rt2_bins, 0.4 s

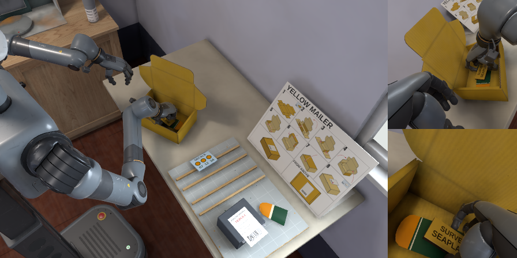R 561 -9 860, 1 0 -100, 100 0 1, 25, tips 17 18 107, 26 73 108, 6 45 65, -13 42 57. L 492 188 1004, 1 0 -100, -82 57 -1, 36, tips 16 -20 123, 26 -73 124, 6 -73 124, -15 -73 121. Base. Camera 21 -731 2019, 41 42 -81, 71 -70 0

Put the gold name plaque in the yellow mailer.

0 128 128 128 128 128 128 158 129 123 131 129 135 131 128 127 135 128 127 133 128 128 128 128 128 128 159 128 128 128 128 128 128 128 128 128 128 128 128 128 128 128
